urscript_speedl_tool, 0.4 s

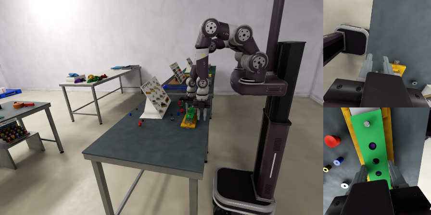R 195 511 1194, 0 100 -1, 95 0 -31, 53. L 215 447 925, 0 100 0, -95 0 30, 25. Base. Camera 569, -3 36 93, 100 7 0

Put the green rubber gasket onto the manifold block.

speedl(in_tool([-0.005, 0.002, 0.004, 0.00, 0.00, 0.00]), a=5) # right
rq_move(138) # right
speedl(in_tool([-0.001, 0.001, 0.000, 0.00, 0.00, 0.00]), a=5) # left
rq_move(187) # left
set_base([0.000, 0.000, 0.000])
